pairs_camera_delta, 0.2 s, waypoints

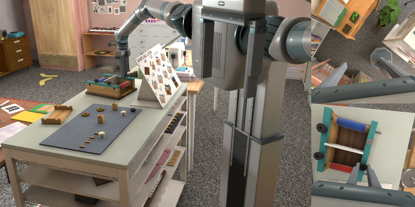R -204 -188 2034, 2 92 38, 38 -36 85, 27. L 143 -46 637, 2 92 38, -45 -33 83, 128. Base. Camera 698, -2 -92 -38

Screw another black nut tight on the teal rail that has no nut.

R: position x=+0 y=+0 z=+0 rotation rx=+0.1 ry=+4.6 rz=+1.8 grip=-27 | L: position x=+0 y=+0 z=+0 rotation rx=+0.0 ry=+0.0 rz=+0.1 | base forward=+0 left=+0 turn_left=+0.0
